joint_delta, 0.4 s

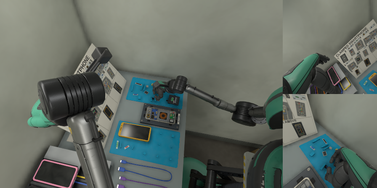R joints 2 22 4 112 4 -82 67, 478 -338 878, 22 28 -94, 54 -83 -12, 5, tips 18 33 107, 18 62 108, 6 44 74, -10 40 66, -22 39 60. L joints 90 9 -46 70 39 -103 39, 603 40 1253, 0 0 -100, -100 0 0, 96, tips 15 12 123, 21 -106 124, 4 -106 125, -13 -107 122, -28 -104 102. Torso joints 323. Base. Camera 377 127 1617, 20 -51 -84, -94 -35 -1

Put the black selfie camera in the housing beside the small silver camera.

R497489487499458507528501t500501501i500500500m500500500l500500500 B500500500
